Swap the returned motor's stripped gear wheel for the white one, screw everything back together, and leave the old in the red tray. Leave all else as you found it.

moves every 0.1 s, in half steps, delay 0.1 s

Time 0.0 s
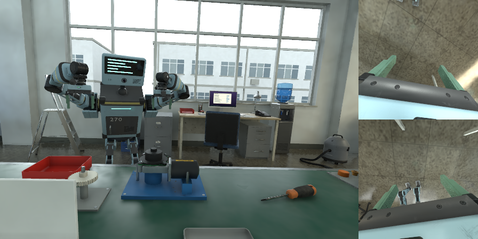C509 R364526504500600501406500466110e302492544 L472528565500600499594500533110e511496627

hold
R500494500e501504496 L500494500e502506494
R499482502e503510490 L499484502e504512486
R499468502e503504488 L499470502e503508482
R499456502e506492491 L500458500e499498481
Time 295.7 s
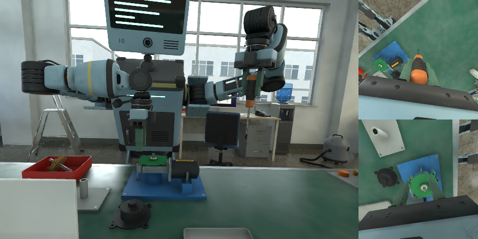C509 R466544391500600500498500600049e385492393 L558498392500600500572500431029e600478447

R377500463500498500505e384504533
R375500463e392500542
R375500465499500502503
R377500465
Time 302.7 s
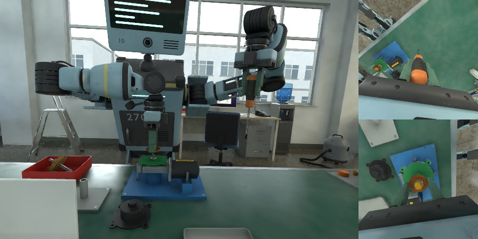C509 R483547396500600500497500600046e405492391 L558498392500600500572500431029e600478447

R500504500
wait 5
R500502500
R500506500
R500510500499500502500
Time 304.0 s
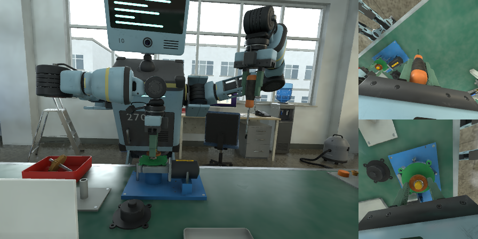C509 R483550396499600500497500600046e406493391 L558498392500600500572500431029e600478447

R500508500
R500510500
R500510500
R500506500
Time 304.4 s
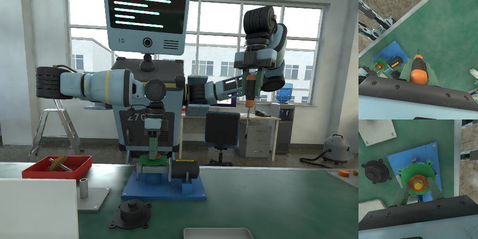C509 R483552396499600500497500600046e406495391 L558498392500600500572500431029e600478447

hold
R500502500
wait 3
R500502500500500500513
hold
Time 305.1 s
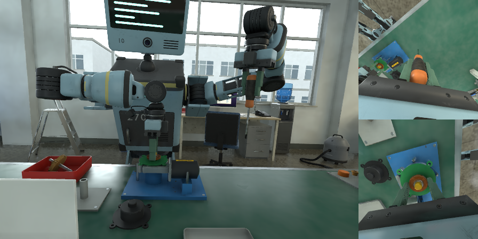C509 R483553396500600500497500600052e406495391 L558498392500600500572500431029e600478447

hold
hold
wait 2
R500476500
R498456493500500500496
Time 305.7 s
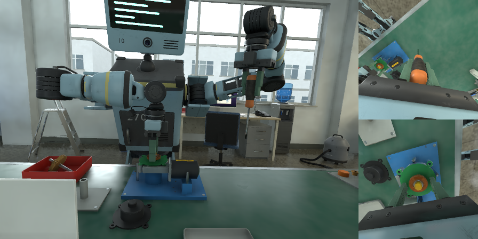C509 R483553396499600500497500600059e406494391 L558498392500600500572500431029e600478447

R493458463
R487470430500500500494
R483482407
R481492393500500500494
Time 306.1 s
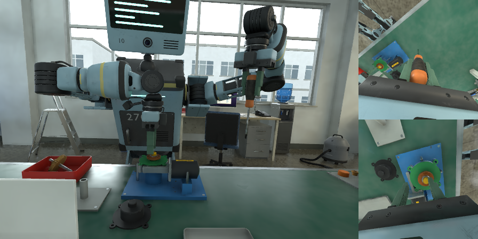C509 R481544385500600500497500600049e404491391 L558498392500600500572500431029e600478447

R480508389
R481522393498500499497
R485550409
R488574429
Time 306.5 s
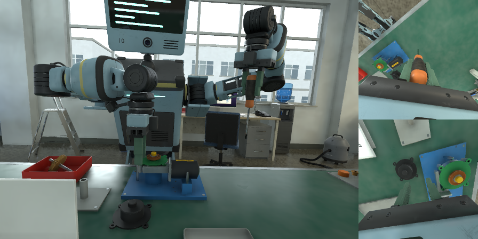C509 R477546365500600501497499600040e405493391 L558498392500600500572500431029e600478447

R493580457
R496566482
R501540496
hold
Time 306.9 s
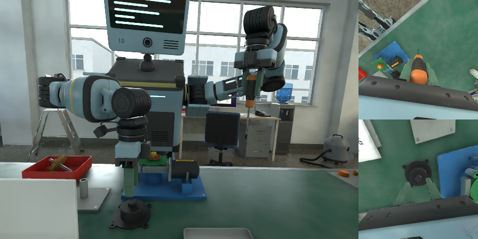C509 R475561354500600500497500600040e407502391 L558498392500600500572500431029e600478447

hold
hold
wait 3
R499518502500500500493
R499532502
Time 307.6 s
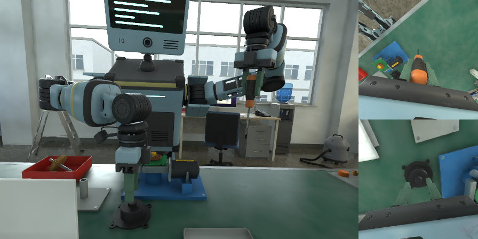C509 R475563354500600500497500600040e408503391 L558498392500600500572500431029e600478447

R500532500
R500522500
R500512500
hold
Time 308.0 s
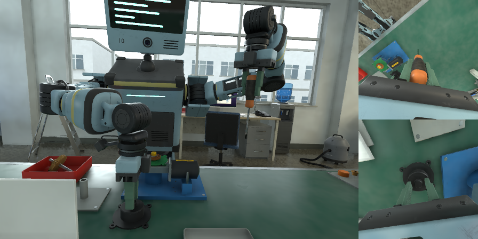C509 R475569355500600500497500600033e408506391 L558498392500600500572500431029e600478447

hold
hold
R499500502500500500466
hold
R500500500
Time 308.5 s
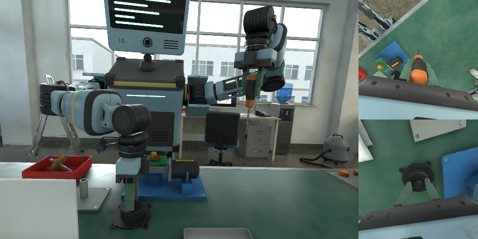C509 R475570355500600500497500600021e408506391 L558498392500600500572500431029e600478447

hold
hold
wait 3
R500464500
R501426502e494454498
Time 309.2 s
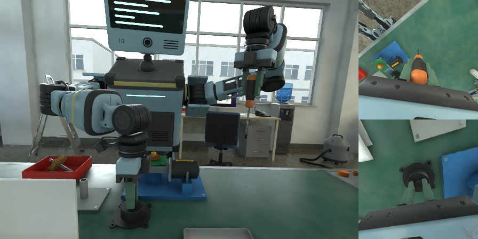C509 R475567355500600500497500600020e408505391 L558498392500600500572500431029e600478447

R503396511
R504386524
R507386543
R510404565
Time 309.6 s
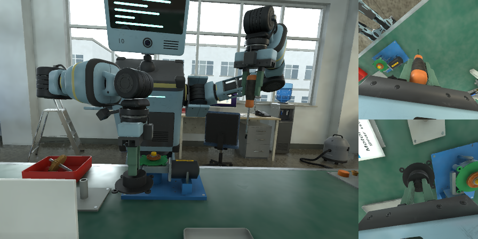C509 R476543360500600499497501600020e406491391 L558498392500600500572500431029e600478447

R516434589
R521464609502500501500
R522490620
R519506615
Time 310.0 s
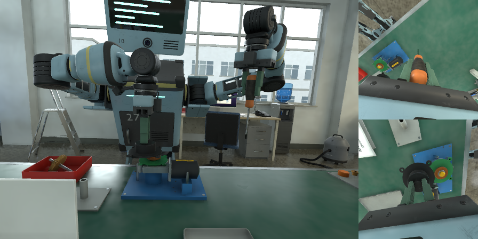C509 R480534382500600499497501600020e404486392 L558498392500600500572500431029e600478447

R515524591
R512534557e511510499
R505542526e507516498
R502540509e499516498
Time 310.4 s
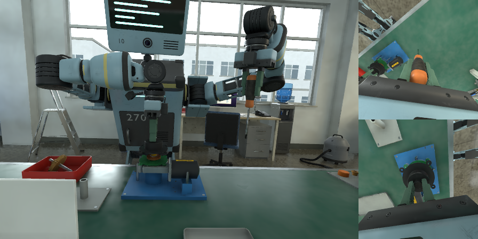C509 R483539396500600500497500600020e406487392 L558498392500600500572500431029e600478447

R500524500
R501506498500502500500
R500502500
hold
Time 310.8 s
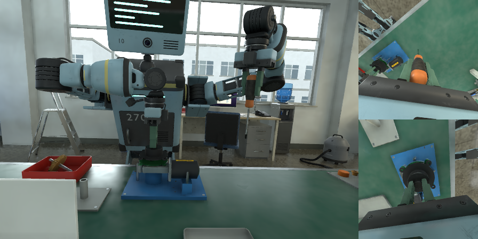C509 R483543396500600500498500600020e406489392 L558498392500600500572500431029e600478447

hold
R500498500
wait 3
R500502500
R501506498500498500500
R499508498
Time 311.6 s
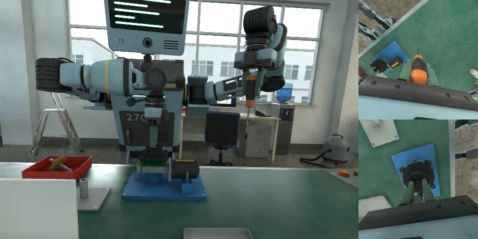C509 R483543396500600500497500600020e406489392 L558498392500600500572500431029e600478447

R498508499
R500510500
R500510500
R500510500
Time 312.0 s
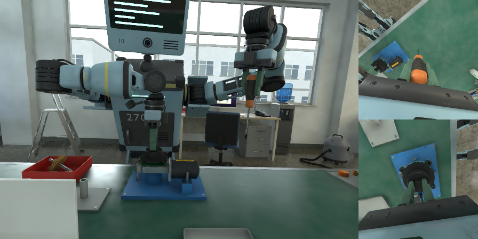C509 R483546396500600500497500600020e406490391 L558498392500600500572500431029e600478447

R500508500
R500506500
hold
hold
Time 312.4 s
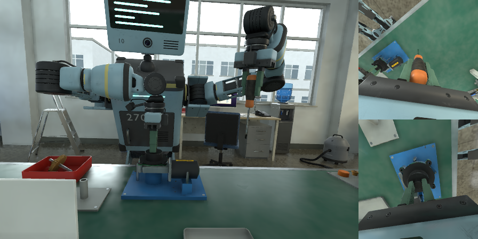C509 R483547396500600500497500600020e406491391 L558498392500600500572500431029e600478447

R500502500501500498515
hold
hold
hold
